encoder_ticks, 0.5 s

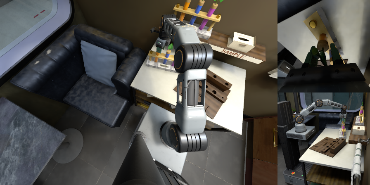R joints -32 50 60 0 71 -51, 563 312 172, 0 0 -100, 99 -13 0, 39. Torso joints 499. Base. Camera -10 193 701, 33 17 -93, 47 -88 0
1686,2615,2725,2048,2851,1473,39,499,0,0,2048

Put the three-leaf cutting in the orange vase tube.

1686,2593,2681,2047,2918,1473,70,499,0,0,2048
